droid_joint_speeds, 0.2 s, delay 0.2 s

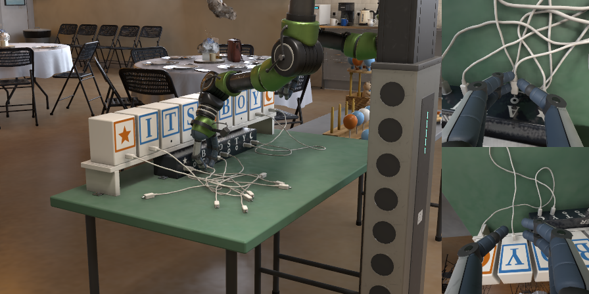R joints 2 -21 120 -39 -84 -88, 381 -299 992, 26 1 -97, 0 100 1, 22, tips 0 -20 146, 12 19 146, -12 19 147. L joints -18 -2 79 -32 -84 -69, 428 150 835, 5 -14 -99, 8 99 -14, 5, tips 0 11 145, 12 -10 147, -12 -13 147. Torso joints 813. Base. Camera -579 1659 1328, 52 -82 -24, -85 -53 -1

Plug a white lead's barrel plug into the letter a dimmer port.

[0.00, 0.00, 0.00, 0.00, 0.00, 0.00, 0.83, 0.000, 0.000, 0.000, 0.000, 0.000, 0.000, 0.000, 0.000, 0.000, 0.03, 0.07, -0.08, 0.00, 0.02, -0.02, 1.00, 0.000, 0.000, 0.000, 0.000, 0.000, 0.000, 0.000, 0.000, 0.000, 0.000, 0.000, 0.000, 0.00]
